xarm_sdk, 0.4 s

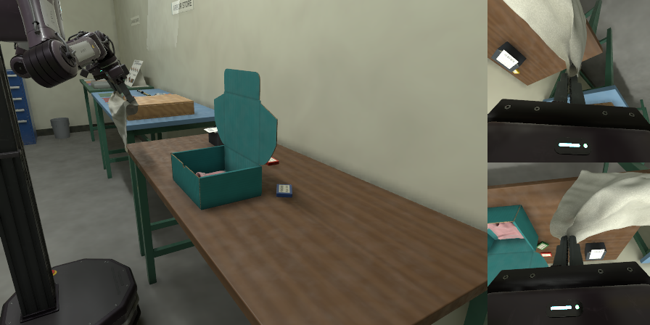R 313 -86 271, 42 -1 -91, 0 100 -1, 2. L 312 153 273, 42 13 -90, -70 68 -23, 4. Base. Camera 91 -1359 446, 45 83 -33, 88 -48 0
right.set_servo_cartesian([313.4, -86.3, 271.4, -179.6, 24.9, -179.9])
right.set_gripper_position(18)
left.set_servo_cartesian([312.5, 152.7, 272.8, -165.8, 22.2, -128.9])
left.set_gripper_position(28)
base.move(0.0, 0.0, 0.0)

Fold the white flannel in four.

right.set_servo_cartesian([315.9, -86.3, 247.4, -179.7, 24.9, -179.9])
right.set_gripper_position(0)
left.set_servo_cartesian([314.8, 156.4, 248.5, -165.7, 21.7, -128.9])
left.set_gripper_position(3)
